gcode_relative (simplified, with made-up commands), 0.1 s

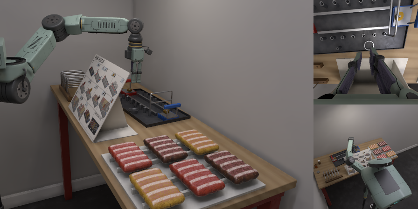R 759 81 162, 0 0 -100, 4 -100 0, 20. Base. Camera 272 -1151 505, 42 84 -34, 90 -43 5

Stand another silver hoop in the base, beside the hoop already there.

M100 (base) 0.0 13.0 0.0
